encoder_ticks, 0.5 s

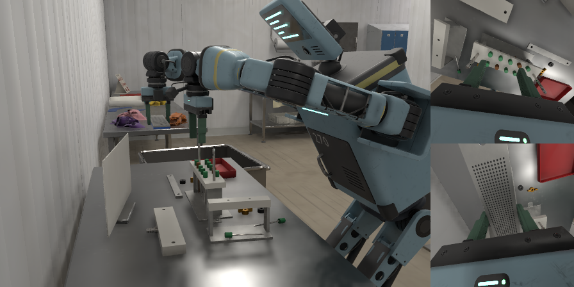R joints 138 27 -99 56 -76 99 -62, 643 -259 235, 0 0 -100, -100 -1 0, 56. L joints 137 10 -92 72 -74 95 -108, 555 23 228, 1 -1 -100, 17 -99 1, 64. Torso joints 382. Base. Camera 756 1099 449, -22 -95 -22, -97 23 -1
3614,2357,920,2688,1182,3174,1346,56,3604,2166,998,2871,1207,3133,820,64,382,0,0,2048

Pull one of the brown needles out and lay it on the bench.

3616,2355,920,2683,1180,3176,1344,46,3569,2134,998,2916,1185,3101,794,64,382,0,0,2048
